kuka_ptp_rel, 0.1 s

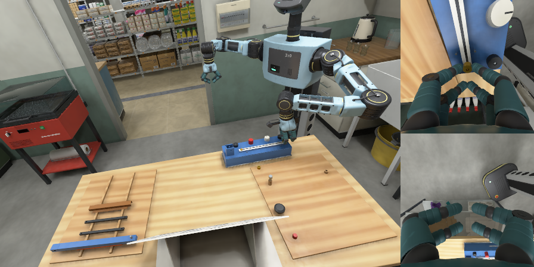R joints 95 87 -81 125 -81 101 70, 362 -340 235, 0 0 -100, -87 50 0, 13, tips 19 -15 109, 19 14 109, -19 15 109, -19 -15 109. L joints 55 62 -66 125 -104 101 -69, 354 239 92, -13 10 -99, -62 -78 0, 12, tips 20 14 131, 19 -14 131, -19 -6 131, -19 7 131. Torso joints 715. Base. Camera 1083 678 770, -39 -70 -60, -81 57 -14

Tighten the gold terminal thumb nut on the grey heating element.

R: GRIP(12.5)
L: PTP_REL {A1 0.08, A2 0.01, A3 0.07, A4 0.05, A5 0.11, A6 0.11, A7 0.03}
L: GRIP(21.7)
L: SET_thumb({thumb_x -0.5, thumb_y 3.6, thumb_z 0.2})
L: SET_index({index_x 0.0, index_y -3.4, index_z 0.1})
L: SET_middle({middle_x 0.0, middle_y -5.5, middle_z 0.2})
L: SET_ring({ring_x 0.0, ring_y 5.0, ring_z 0.2})
